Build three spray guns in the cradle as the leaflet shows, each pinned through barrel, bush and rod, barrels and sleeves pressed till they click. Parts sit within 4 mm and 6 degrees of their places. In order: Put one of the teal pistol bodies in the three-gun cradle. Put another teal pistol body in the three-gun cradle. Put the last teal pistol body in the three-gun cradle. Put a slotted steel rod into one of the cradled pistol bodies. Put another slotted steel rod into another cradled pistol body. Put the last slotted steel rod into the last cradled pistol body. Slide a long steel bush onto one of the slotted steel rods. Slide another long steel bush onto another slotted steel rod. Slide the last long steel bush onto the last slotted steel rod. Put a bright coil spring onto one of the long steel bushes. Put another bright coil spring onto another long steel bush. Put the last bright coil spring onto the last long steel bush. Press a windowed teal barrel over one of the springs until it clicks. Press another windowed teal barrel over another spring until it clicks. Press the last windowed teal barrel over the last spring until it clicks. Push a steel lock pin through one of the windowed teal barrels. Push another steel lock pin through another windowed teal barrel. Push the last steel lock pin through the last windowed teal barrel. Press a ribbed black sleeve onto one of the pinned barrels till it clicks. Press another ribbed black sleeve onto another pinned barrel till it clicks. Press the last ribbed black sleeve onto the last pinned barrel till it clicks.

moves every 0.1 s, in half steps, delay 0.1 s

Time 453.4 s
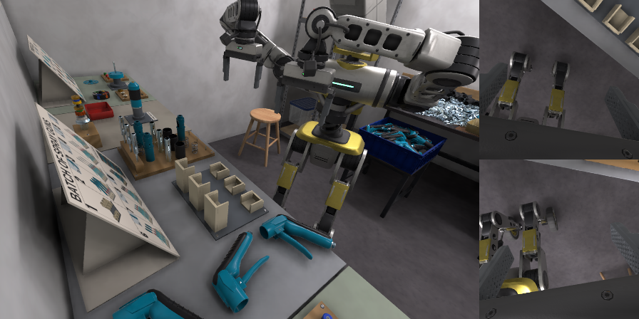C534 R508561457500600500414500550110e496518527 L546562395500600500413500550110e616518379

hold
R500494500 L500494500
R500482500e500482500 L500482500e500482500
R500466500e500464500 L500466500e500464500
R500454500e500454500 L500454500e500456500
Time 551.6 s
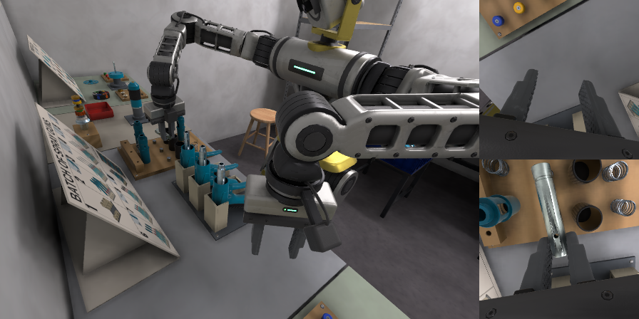C534 R452599425503599513575489565018e456525487 L523582307500600500400500506048e594521311

R526442532429526419500
R484442534418538439500
R442448542412548461500
R412466557416556483500
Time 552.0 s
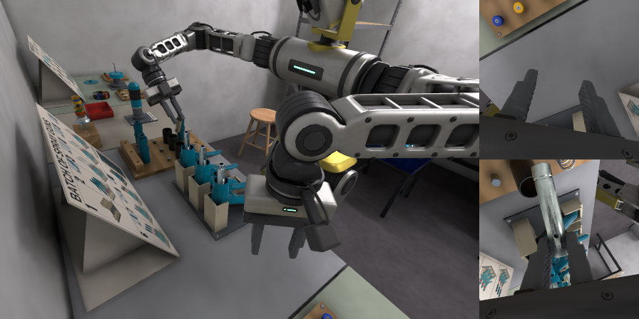C534 R459589432553579469574475562018e467535514 L523582307500600500400500506048e594521311

R402490563428556497500
R422528553448544502500
R448560532470528504500
R476568512486514502500
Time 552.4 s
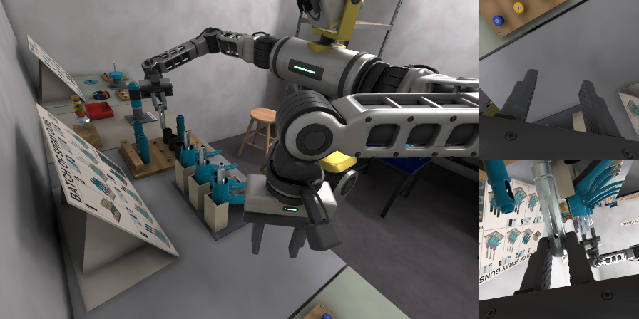C534 R439585445533534412594498535018e478538527 L523581307500600500400500506048e594521311

R494560502
R502550498e480504480
R502538498
R500520500
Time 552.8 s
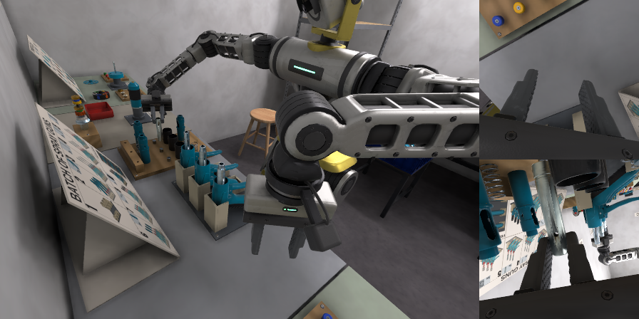C534 R436599447528529408596500529018e474541523 L523581307500600500400500506048e594520311

hold
R500500500
hold
hold
hold
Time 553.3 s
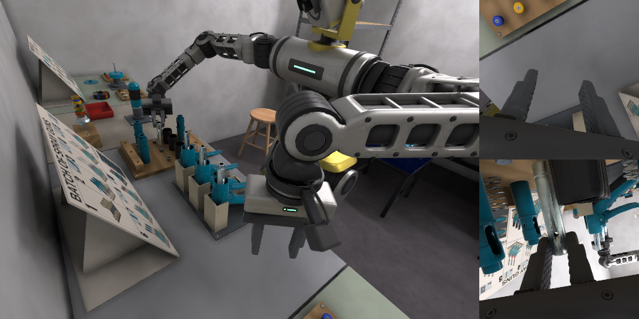C534 R436601447528529408596500529018e473541521 L523582307500600500400500506048e594520311

R500504500
R500508500
R502512500
R502514500
R500512500
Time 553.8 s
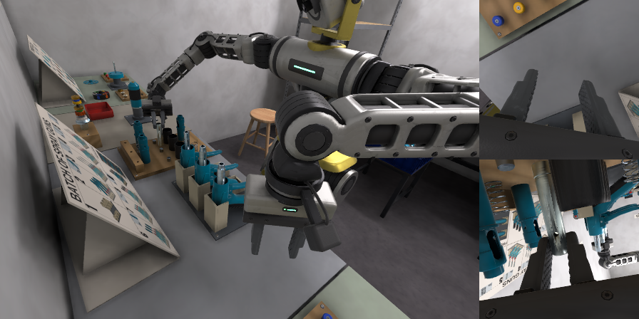C534 R436603447528529408596500529018e472542521 L522582307500600500400500506048e594520311

R500510500
hold
hold
hold
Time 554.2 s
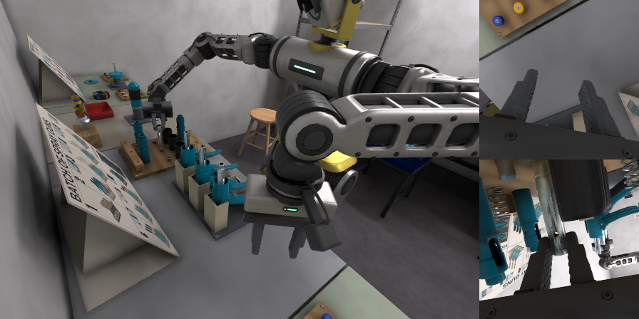C534 R436605447528529408596500529018e471542520 L523582307500600500400500506048e594520311

R500500500500500500500
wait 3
R500500500500500500520
hold
hold
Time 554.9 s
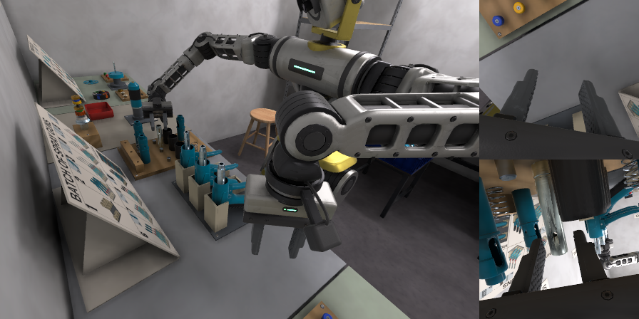C534 R436605447528529408596500529038e471542520 L523582307500600500400500506048e594520311

hold
R500496502
R498486506
R500468512504496500500
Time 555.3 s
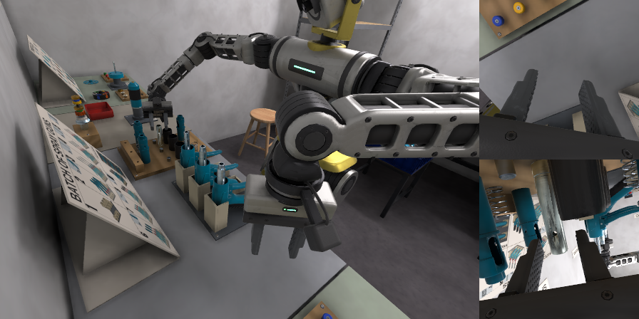C534 R436604447528529408596500529038e472542520 L522582307500600500400500506048e594520311

R506440522508488502500
R522438526518472504500
R550480528536446506500
R560516524554430514500
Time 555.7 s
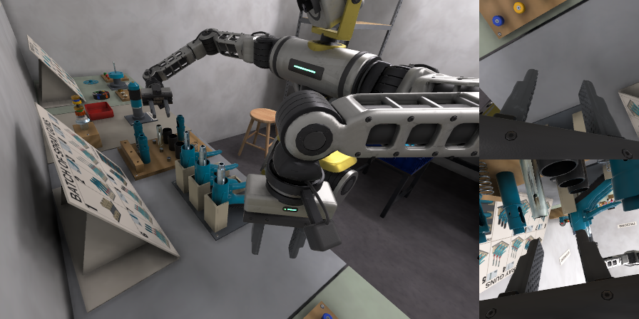C534 R440593452541539417590499544038e475539524 L523581307500600500400500506048e594520311

R548522512562430530500
R522514498562438548497
R490504486557450566500
R462496478549462576500e480472470
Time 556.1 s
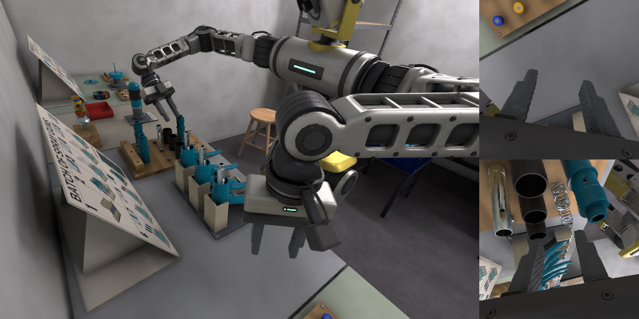C534 R448597453552580470561490578035e470536519 L523582307500600500400500506048e594520311

R446494474539472580500e482470474
R446498476527480570500
R462510484514488544500
R480518494506494520500
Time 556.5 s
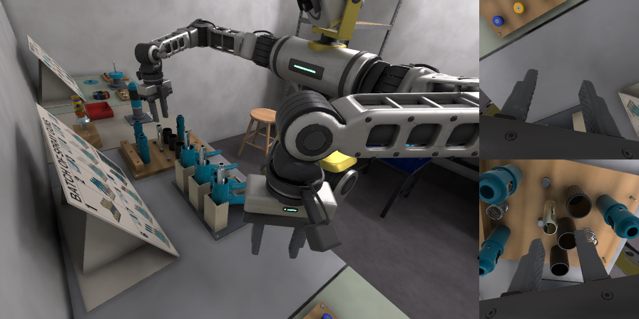C534 R437596448505600499548498588035e466531513 L523582307500600500400500506048e594520311

R494514498502498508500
hold
R500500502
hold
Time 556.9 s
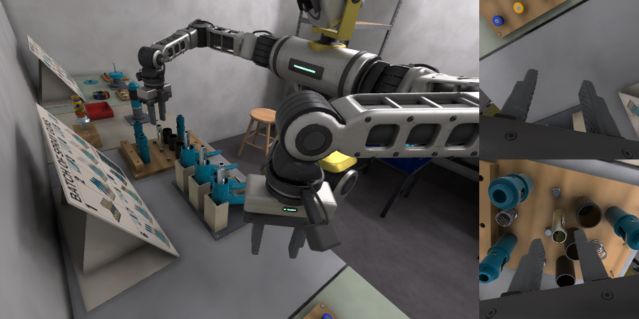C534 R436598448499600501547500588035e466531512 L523582307500600500400500506048e594520311

R500508500
R500526500500500498500
R500540500498500498500
R500544500
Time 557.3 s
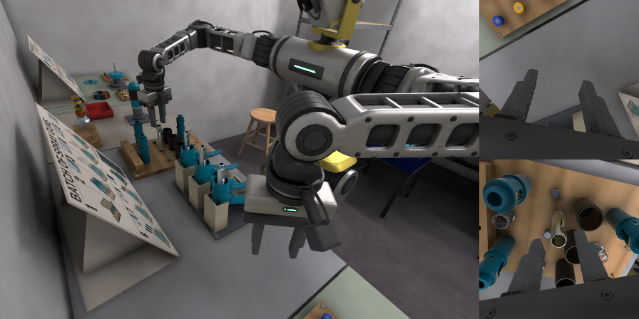C534 R436602448500600501547499588035e465532512 L523582307500600500400500506048e594520311

R500536500
R500518500
hold
R500500500
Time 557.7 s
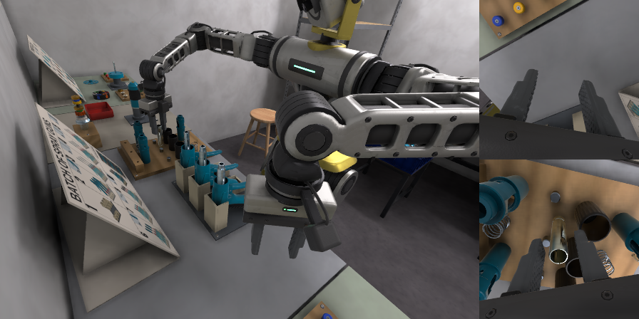C534 R436608448500600500547500588035e465534511 L523582307500600500400500506048e594520311

R500500500500500500475
hold
hold
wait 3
R500486500
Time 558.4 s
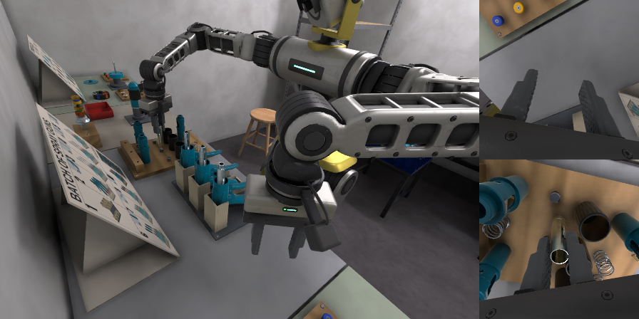C534 R436608448500600500547500588018e465534511 L523582307500600500400500506048e594520311

R500468498
R504440492
R512420484500496500500
R528416462500492500500
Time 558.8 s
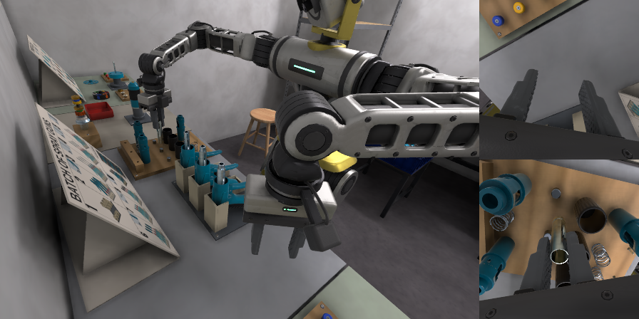C534 R436601447500600500547500588018e465532512 L522582307500600500400500506048e594520311

R544422438502488500500e482466464
R551428424502484500500e476460446
R555434418500482498500e476462438
R557438418500482498500e477464432
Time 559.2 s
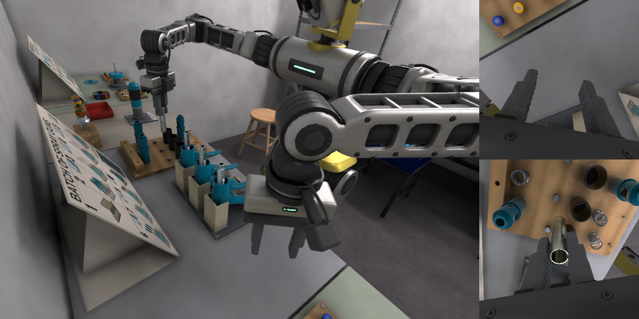C534 R445584435500600500539500592018e462526505 L523582307500600500400500506048e594520311

R557440418500482500500e481462428
R557438418498482500500e487458424
R555438418500484500500
R553444422500484500500
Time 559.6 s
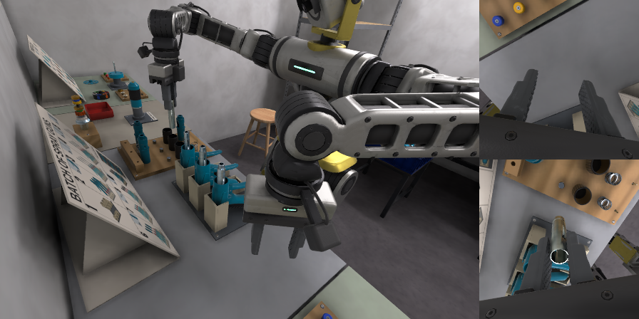C534 R457570417500600500526500597018e458517489 L522582307500600500400500506048e594520311

R549452430500486500500
R536470448498490500500
R522488468498492498500
R508498486
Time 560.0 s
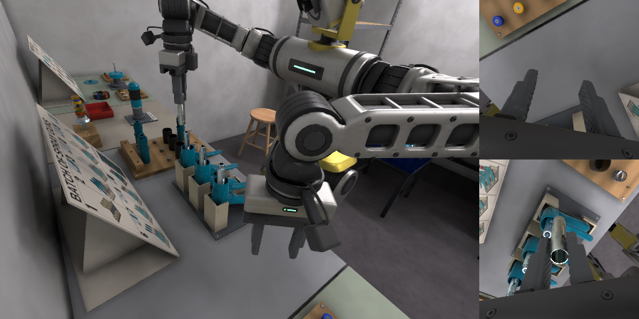C534 R468560402500600501516499599018e458510473 L523582307500600500400500506048e594520311

R500500498500500500500
hold
R500500500
R502502498
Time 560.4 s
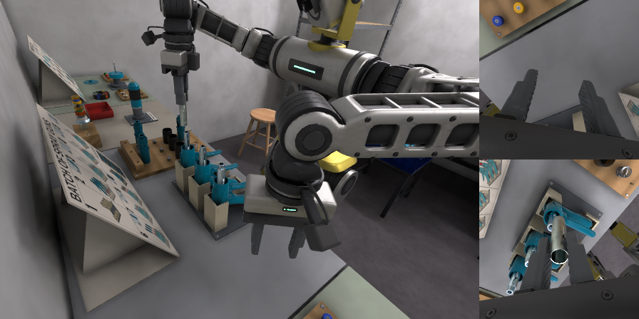C534 R469559400500600500514500599018e458510471 L523582307500600500400500506048e594520311

R506504488
R512508478
R512510480
R508512486
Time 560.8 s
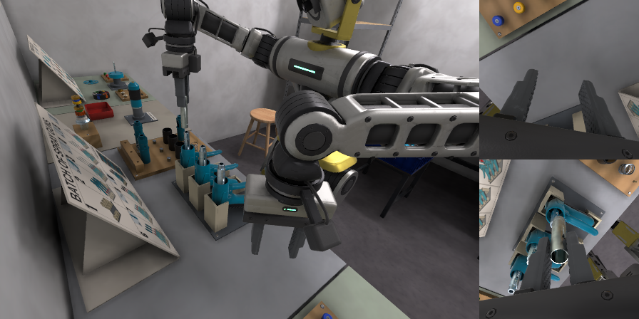C534 R470560398500600500514500599018e458510469 L523582307500600500400500506048e594520311

R502510494
R500510500
R500514500
R500522500
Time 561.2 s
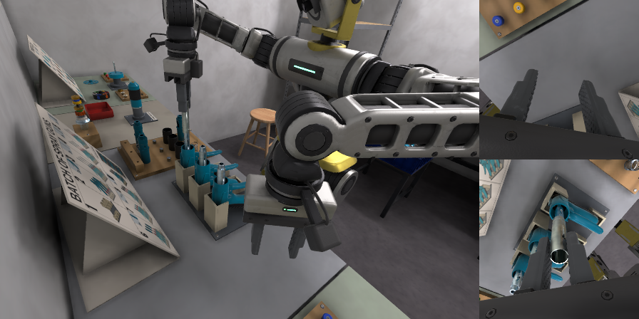C534 R471563396500600500514500599018e458511467 L523582307500600500400500506048e594520311

R502536500e496510502
R502550500e496514500
R502558500e494522498
R500558500e492526500
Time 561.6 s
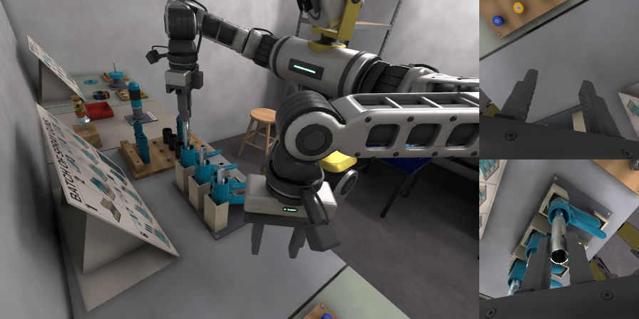C534 R472571396500600500514500599018e457513467 L523582307500600500400500506048e594520311

R500546500e494520500
R500532500e496514500
R500528500e496514500
R500530500e496514500
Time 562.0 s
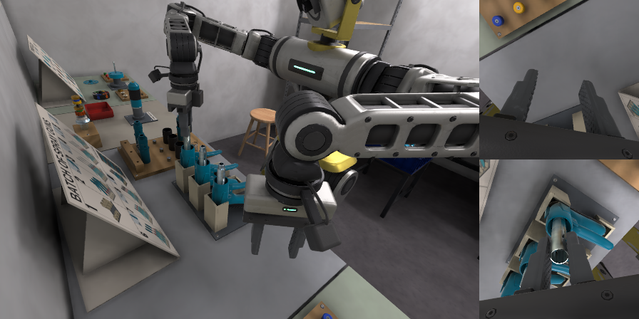C534 R472581396500600500514500599018e456518466 L522582307500600500400500506048e594520311

R500532500e498512496
R500528500
R500516500
hold
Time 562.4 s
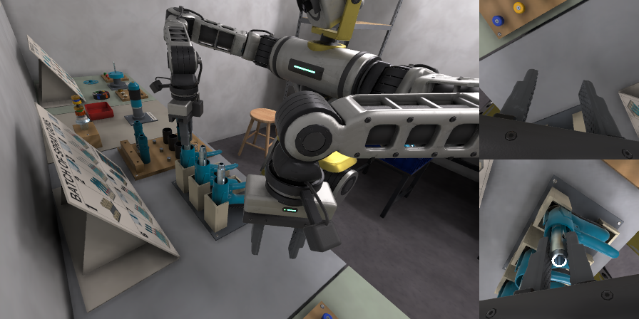C534 R472588396500600500514500599018e456521465 L523582307500600500400500506048e594520311

R500500500
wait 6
R500502500500500498513
hold
hold
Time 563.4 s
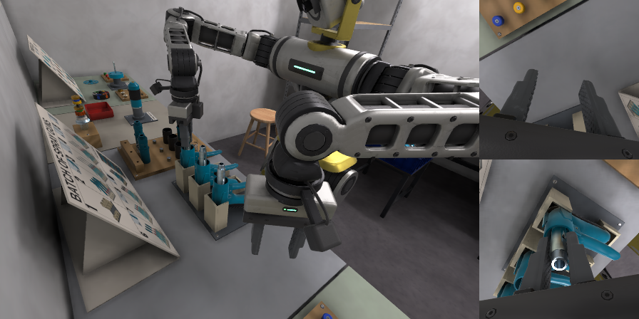C534 R472588396500600500514500599018e456521465 L523582307500600500400500506048e594520311

hold
R500490500
R500476500
R498448500
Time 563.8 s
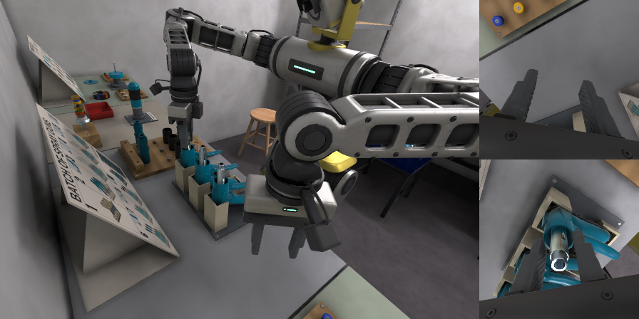C534 R472588396501600500514500599031e456521465 L523582307500600500400500506048e594520311

R498418504
R494426526
R487474566
R479522594500498500503e501514596
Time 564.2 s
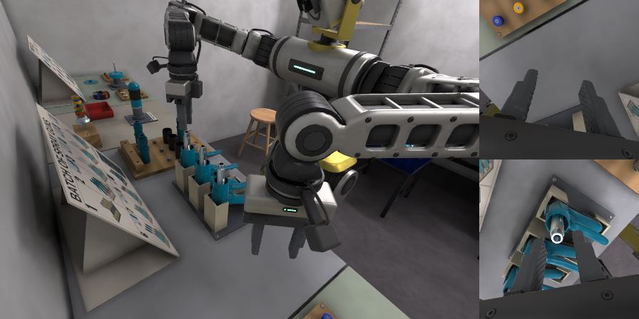C534 R471574398501600500514500599031e457516469 L523582307500600500400500506048e594520311

R475554600e505528602
R477568598
R479574598
R477572598
